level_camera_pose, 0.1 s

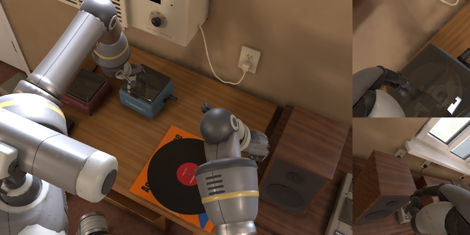R 184 814 463, 0 100 0, 96 0 29, 0, tips 27 65 79, 24 92 102, 4 34 54, -8 31 49, -18 31 46. L -129 1150 952, -1 100 -1, -53 -2 -85, 70, tips 13 2 104, 20 -80 105, 6 -81 106, -8 -34 55, -18 -33 50. Camera 1277, 2 82 57, 100 -2 0
R546704366500600500596500529000t500500500i500500500m500500500r500500500l500500500 L468787488499600499447498415070t500500500i500500500m500500500r500500500l500500500

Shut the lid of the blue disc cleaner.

L475786495495600492447491416070l500500499
